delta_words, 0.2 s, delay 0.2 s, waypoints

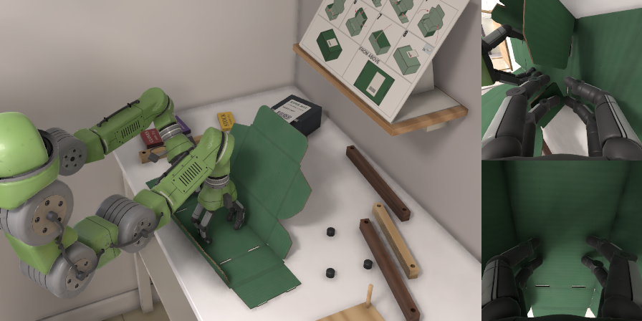R -56 1108 1217, 1 100 0, 81 -1 59, 71, tips 18 -41 146, 18 46 147, -18 41 146, -18 -41 146. L -114 1086 1357, 46 68 -58, -38 74 56, 20, tips 18 10 146, 18 -26 152, -18 -9 146, -18 10 147. Base. Camera 1125, 0 59 81, 100 0 0

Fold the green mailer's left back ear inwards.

R left 3 down 14 near 3 tipaway 0 close 15t500500501i500493500m500500501r500502502 L right 35 down 6 near 33 tipnear 1 tipleft 2 close 17t500500501i500516495m500500501r500501500 B500500500
